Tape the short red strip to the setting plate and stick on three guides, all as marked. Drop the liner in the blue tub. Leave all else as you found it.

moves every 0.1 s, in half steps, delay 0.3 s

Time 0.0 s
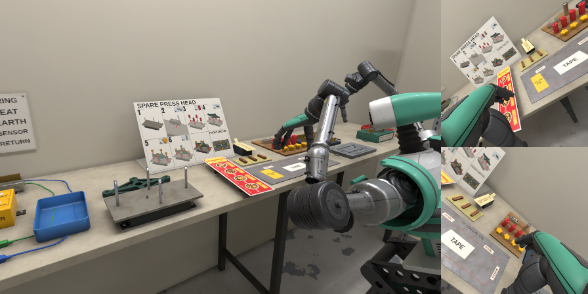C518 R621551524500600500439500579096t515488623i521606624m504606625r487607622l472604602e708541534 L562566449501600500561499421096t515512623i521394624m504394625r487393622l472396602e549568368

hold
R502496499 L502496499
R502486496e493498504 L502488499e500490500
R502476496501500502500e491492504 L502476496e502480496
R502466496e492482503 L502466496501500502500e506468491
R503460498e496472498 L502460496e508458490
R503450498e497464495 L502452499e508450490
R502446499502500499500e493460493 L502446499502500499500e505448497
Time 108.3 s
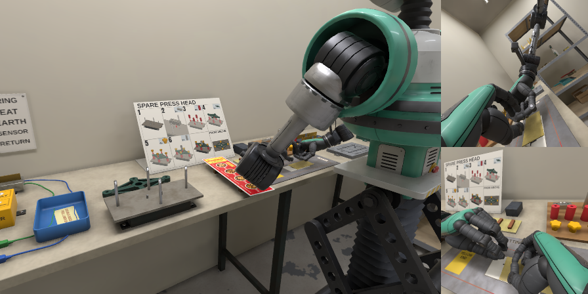C518 R585596512442572461444499583000t518540606i519552608m506543573r490540565l479539558e695516494 L578590507561566543446575462017t515470624i524437625m506438625r490460566l479461559e523559400

Rm500500498 L470488480477470509500
Rr500501499 L473488483479472509500
L476492485484478507500e437422507
Rt500502499i500498499 L482492487486482507500e455436510
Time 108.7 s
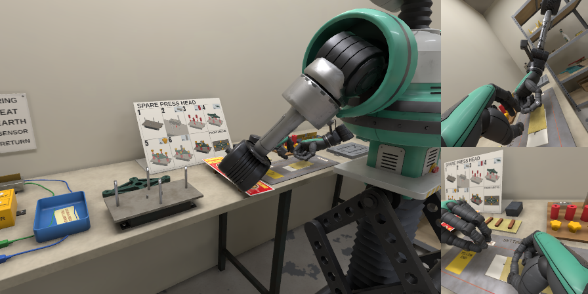C518 R585596512442572461444499583000t518539606i520551607m506544569r490540562l478540556e695516494 L571587502550575543450565443018t515470624i524437625m506437625r490460566l479461559e511554391

L485492487486484504500e480474493
L483490486482480506500e509522468
Ri500499499 L473492483478472508500e526548454
L466490482478466510500e528544458
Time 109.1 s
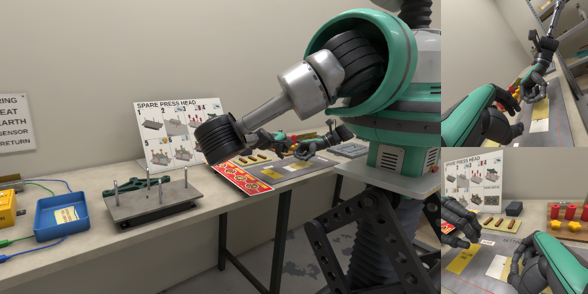C518 R585596512442572461444499583000t518539606i520551607m506544568r490541561l478540555e695515494 L565585499538583541457555428018t515470624i524436625m506437625r490460566l479461559e498539392

L464490480477466512500e522530471
L467488483477468512500
Rt500501499 L467488483475468511500
L469490481475468511500
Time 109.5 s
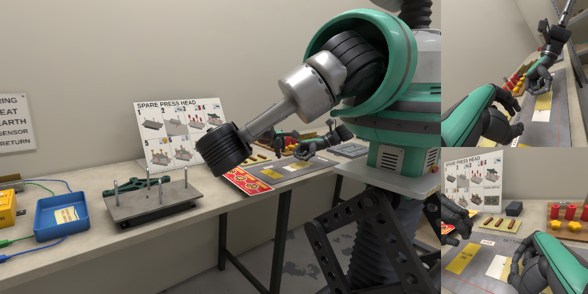C518 R585596512442572461444499583000t517540606i519551607m506544568r490541561l478540555e695516494 L560583495526590534470541414018t515470624i524436625m506437625r490460566l479461559e502546383

L469490481477468512500
L471490481478468510500
L471490481477470509500
L470490483475470511500
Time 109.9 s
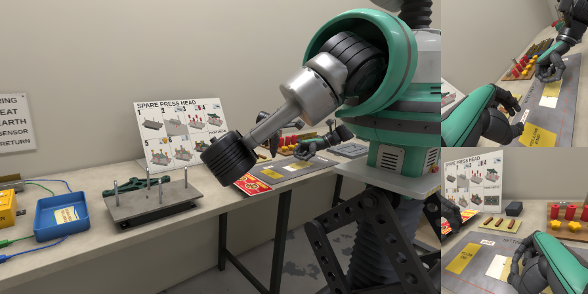C518 R585596512442572461444499583000t517539606i519551607m506544568r490541561l478540555e695516494 L553581491513597522488524404018t515470624i524436625m506437625r490460566l479461559e503548383

L470490483475470511500
Rt500502499 L481492489484480507500
L491496495
L498500499
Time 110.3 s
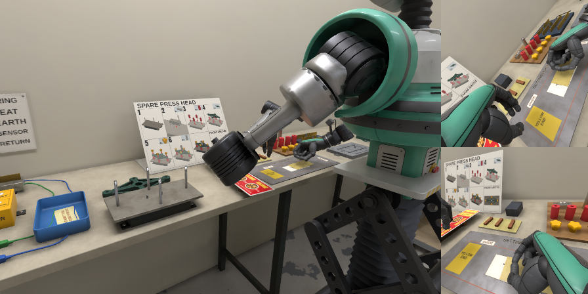C518 R585596512442572461444499583000t517539606i519551607m506544568r490541561l478540555e695516494 L547580487504599510505510401018t515470624i524436625m506437625r490460566l479461559e504549386

hold
hold
hold
hold
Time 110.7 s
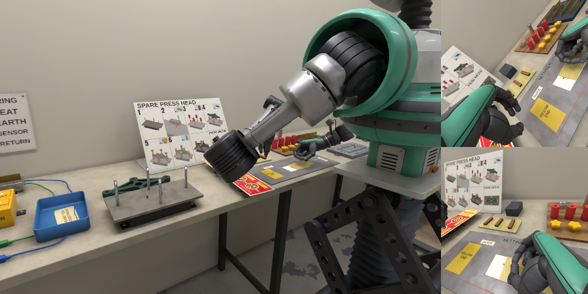C518 R585596512442572461444499583000t517539606i519551607m506544568r490541561l478540555e695516494 L544579485500600503514503401018t515470624i524436625m506437625r490460566l479461559e505549388

L501500498
hold
Rt501503499i501497499
L500500500
Ri500498499
Rt500502499
Lt500501500i500499501
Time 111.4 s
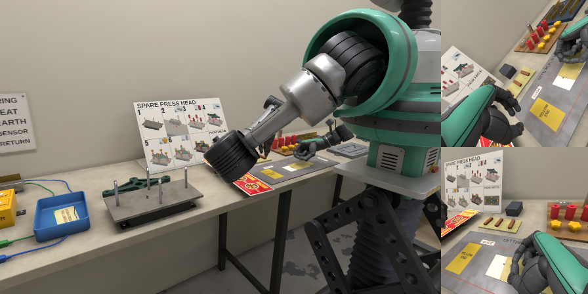C518 R585596512442572461444499583000t517539606i519551607m506544568r490541561l478540555e695516494 L544579485500600503514503401018t515470624i524436625m506437625r490460566l479461559e505549388

Lt500509502i500489503m499505496
Lt500523503i498475503m499518478
Lt500532501i493465499m499519462
Rt500501499 Lt500533497i493470496m501513460
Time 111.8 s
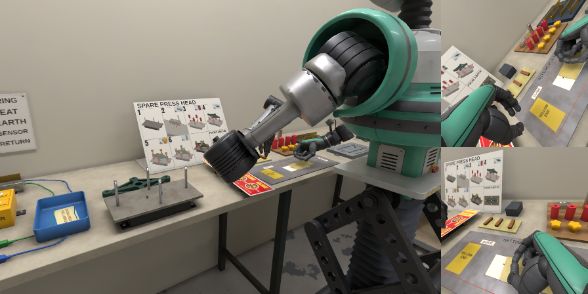C518 R585596512442572461444499583000t517540606i519551608m506543568r490541561l478540555e695516494 L544579485500600503514503401021t515471625i524434626m506438625r490460566l479461559e505549388

Lt500523496i494481496m501502472
Lm500500486
Lm500500493
Li499500500
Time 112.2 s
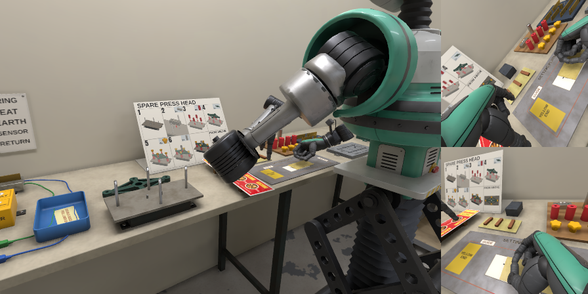C518 R585596512442572461444499583000t517539606i519551607m506543568r490541561l478540555e695516494 L544579485500600503514503401061t515504625i517399625m506457584r490460566l479461559e505549388

R500498500504500495500t500500501i500501500 Lt500491501i499504501
R499498502510500485500t499490504i498512503m500500502r500500502l500499501 Lt500485501i499510501
R500496503518500476500t498481505i497523504m500500505l501499503 Lt500485501i500511501
R502498504520500470500t498477504i496526504m500500505r500501503l501498503 Lt500487500i500513500
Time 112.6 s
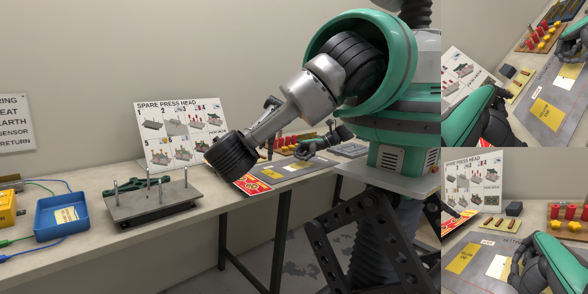C518 R585596512442572461444499583000t517539606i519551607m506543568r490541561l478540555e695516494 L544579485500600503514503401071t515512623i516395624m506457574r490460566l479461559e505549388

R505500504521500468500i497520501m500499503r500500502 Lt500487500i500512500
R503500503521500468500t500489500m500500502r500500502l500500502e477482518 Lt500486500i500512500
R503500503520500470500t500495499 Lt500486500i500512500
R503500503520500470500i500501500r500499501 Lt500489500i500512500
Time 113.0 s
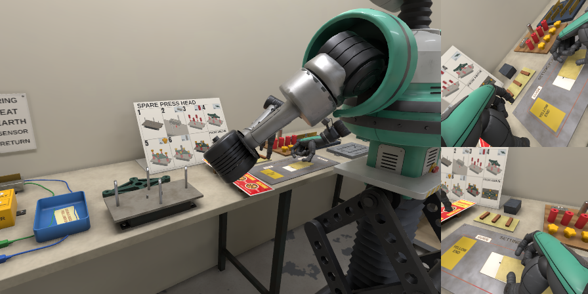C518 R586596513455584471444499583024t515520611i516574612m506543573r490541564l479539558e692509498 L544579485500600503514503401046t515494624i515410625m506457574r490460566l479461559e505549388

R503500503520500470500r500499501e474500515 Lt500491500i500512500
R502502501521500468500 Lt500492500i500512500
R502502501521500468500 Lt500491500i500512500
R500500503520500470500 Lt500490500i500512500
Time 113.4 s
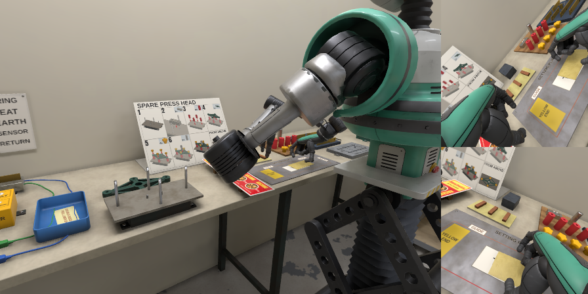C518 R588597514477596486444499583035t515512610i515581611m506543574r490540566l479539560e686506502 L544579485500600503514503401021t515478624i515426625m506457574r490460566l479461559e505549388

R500500503516500474500 Lt500499499i500503499
R500500500510500485500 Lt501494498i501507498m500500498r500500498l500499499
Lt500498500i500503500m500499500r501500500l500500501
Lt500498501i500502501r501500500l500500501
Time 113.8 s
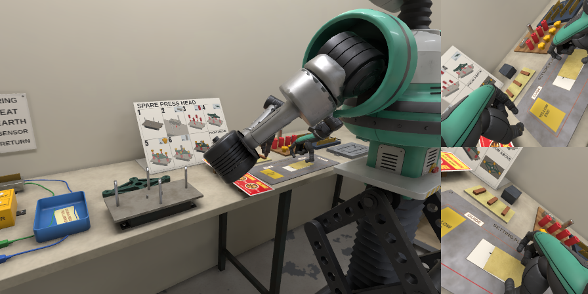C518 R589598515495600498444499583035t515512610i515581611m506543574r490540566l479539560e680506505 L544579485500600503514503401006t515468624i515439626m506457574r490460566l479461559e505549388

Lt500499501i500500501m500500501r500500501
R500500500 Lt500499500i500502500
R500512500500498500500 Lt500499500i500501500
R500526500 Lt500498500
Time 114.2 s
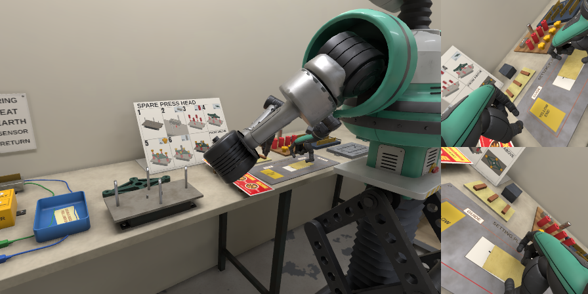C518 R589598515499600501443499582035t515512610i515581611m506543574r490540566l479539560e677506506 L544579485500600503514503401003t515467624i516442626m506456574r491460566l478461560e505549388

R501532498500498500500 Li500499500
R500524500
R502516501
R502510501
hold
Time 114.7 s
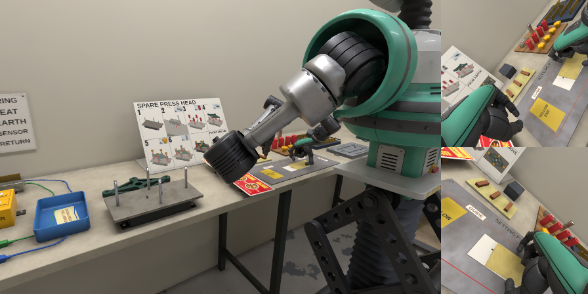C518 R589602515500600501442499582035t515512610i515581611m506543574r490540566l479539560e676509506 L544579485500600503514503401000t515464624i516443626m506457574r490460566l478461560e505549388

Rt500501500
hold
Ri500499500
Rt500500501
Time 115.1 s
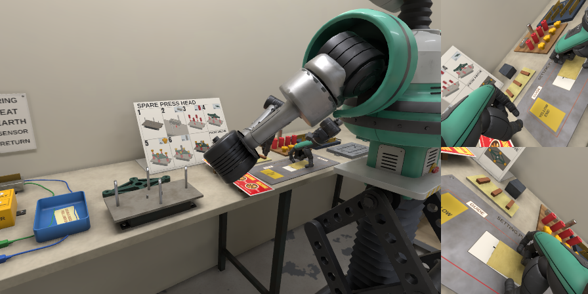C518 R590604516499600501443499582034t515513610i515581611m506543574r490540566l479539560e676509506 L544579485500600503514503401000t515464624i516442625m506456574r490460566l478461560e505549388

Rt501504497i501495496
R500504500
R500504500t501504497i501496497
R498504499t501504499i500501501
Rt500502499i500498499
Rt500504499i501495498m500500497r500500498l500500498
Rr500500497l501500497
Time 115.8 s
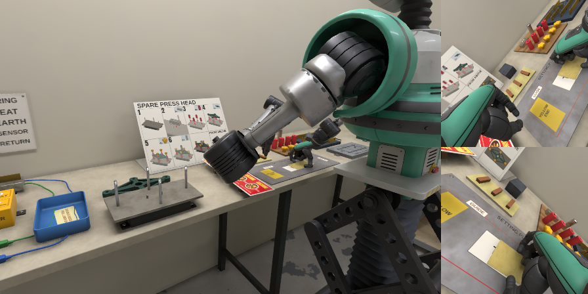C518 R590605516499600501443499582029t516517607i516578608m506543574r490540566l479539560e675510506 L544579485500600503514503401000t515464624i516442625m506456574r490460566l478461560e505549388

Ri501495499m500500497
Rt501504499m500500497r500500497l501500497
R499500502t501505499i500498500m500500497r500500497
Ri500498500m500500497l500500498
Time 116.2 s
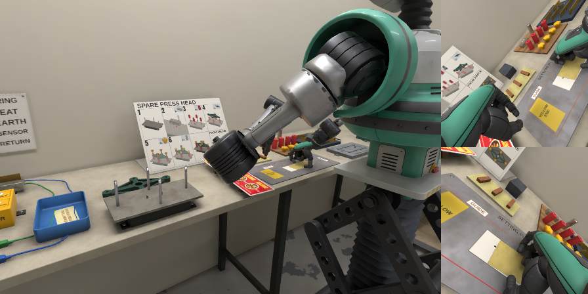C518 R590605515499600501442499582026t516518607i517574606m506543572r490540564l479539558e675510506 L544579485500600503514503401000t515464624i516442625m506456574r490460566l478461560e505549388

Rm500500497r500500497l500500498
Rm500500497l500501498
R496498502m500500497r500501498
R492498501m500501498l500501499
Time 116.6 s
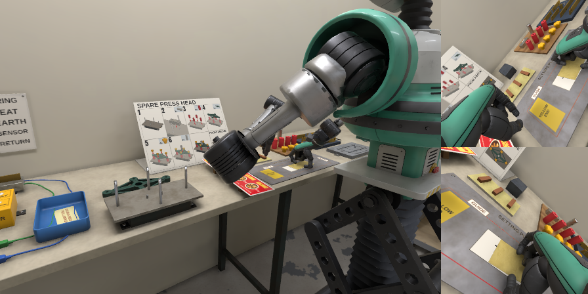C518 R590605515499600501442499582023t516519606i517572606m506543568r490540561l479539555e675510506 L544579485500600503514503401000t515464624i516442625m506456574r490460566l478461560e505549388

R487498497l500501499
R484498497r499501499
R484498497r499501499l500501499e482498506
R487498500
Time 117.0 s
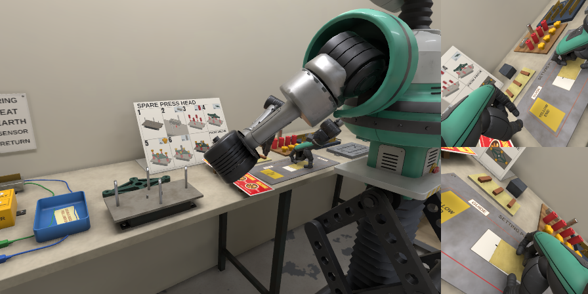C518 R590605514500600500442499582023t515520607i517571606m506544565r491541559l479540553e675510507 L544579485500600503514503401000t515464624i516442625m506456574r490460566l478461560e505549388

Rr500501499
hold
hold
hold
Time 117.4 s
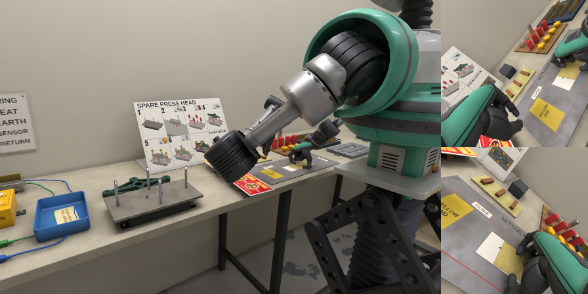C518 R588605513500600500442499582023t515520607i517571606m506544565r490542558l478541552e673510507 L544579485500600503514503401000t515464624i516442625m506456574r490460566l478461560e505549388

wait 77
Ri500500501r500500501
R493496505t501499501i499504503m500499503r500499503l500500501
Rt500495503i499508504m500499507l501498505
Rt499493504i498510505m500499509r500498507l501498507
Rt499493503i499509504m500500506
Rt499494502i499507503m500500503
R504502498r500500502
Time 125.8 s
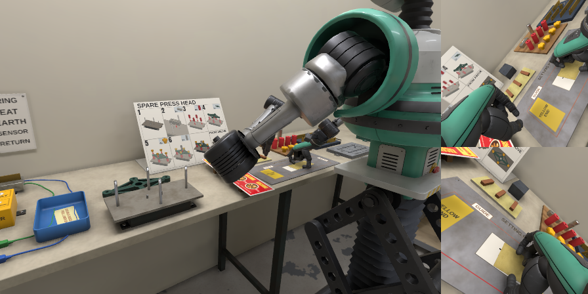C518 R587604513499600501442499582025t515518608i516573609m506543568r490541559l478541554e673510507 L544579485500600503514503401000t515464624i516442625m506456574r490460566l478461560e505549388

R504500498t500496502i499504501m500500501
R503498500t501497501
R502496501
R500492500t501498500i500499499
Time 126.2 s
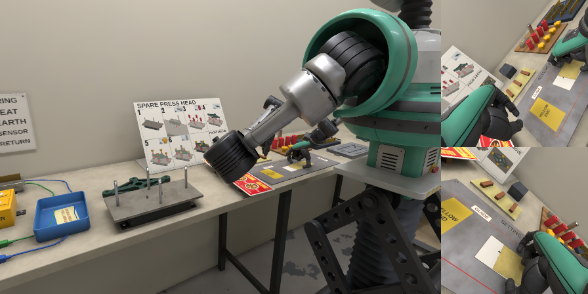C518 R587604514499600501442499582035t514512611i515581612m506543574r490540565l479539559e673509507 L544579485500600503514503401000t515464624i516442625m506456574r490460566l478461560e505549388

R500490500t501500500i501498499
R500490500t500502499
Ri500498500
Ri500499500
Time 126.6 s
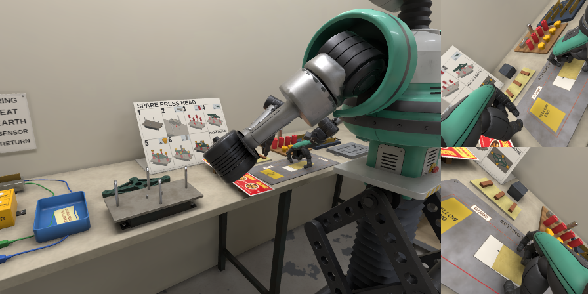C518 R587603514499600501442499582038t515510612i515583612m506543574r490540566l479539559e673509507 L544579485500600503514503401000t515464624i516442625m506456574r490460566l478461560e505549388

Rt500501500
hold
R500496500
R501476498
R503452500500502500500
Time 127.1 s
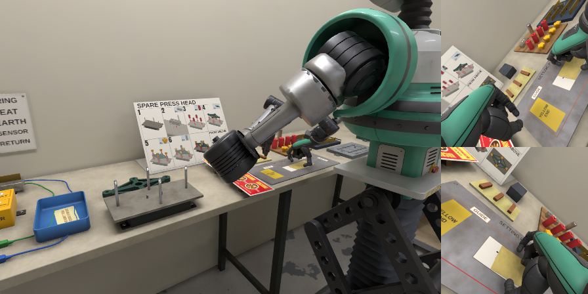C518 R587602514499600501442499582035t515512611i515581612m506543574r490540566l479539559e674509507 L544579485500600503514503401000t515464624i516442625m506456574r490460566l478461560e505549388

R508448506494510500500
R514460512486518501500
R521472518481526505500e523480491
R526478522478530505500
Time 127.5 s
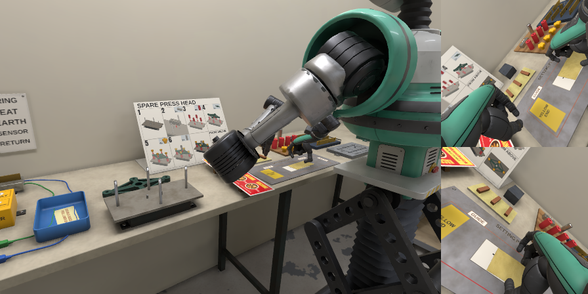C518 R587596514499600501443499582035t515512611i515581612m506543574r490540566l479539559e676507507 L544579485500600503514503401000t515464624i516442625m506456574r490460566l478461560e505549388

R529482522476532504500
R529482522476532504500
R528482523476532504500
R528484523476532504500
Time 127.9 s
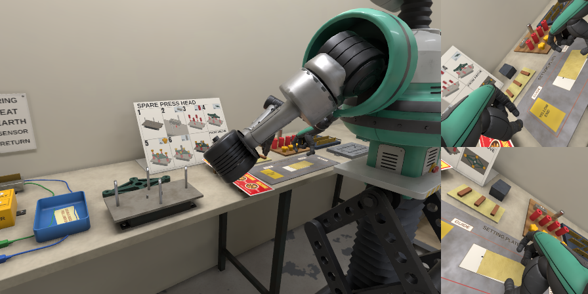C518 R592590517495599485462512592035t515512611i515581612m506543574r490540566l479539559e682502504 L544579485500600503514503401000t515464624i516442625m506456574r490460566l478461560e505549388

R529484522476532504500
R530484523476532504500
R529482522478532505500
R529482522478532505500
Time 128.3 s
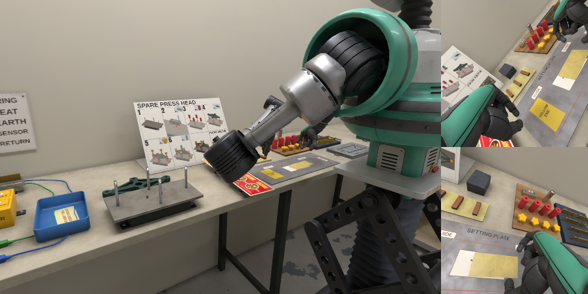C518 R597587521489596473480525595035t515512611i515581612m506543574r490540566l479539559e686501502 L544579485500600503514503401000t515464624i516442625m506456574r490460566l478461560e505549388

R529482522476532504500
R529484522476530504500
R530484520476530504500
R532484521476532504500
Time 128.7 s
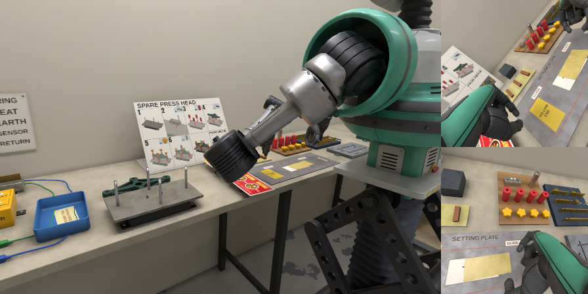C518 R602583525478590461500539592035t515512611i515581612m506543574r490540566l479539559e691501499 L544579485500600503514503401000t515464624i516442625m506456574r490460566l478461560e505549388

R532484521476532504500
R530484520476532504500
R529484519476532504500
R530486520476532504500
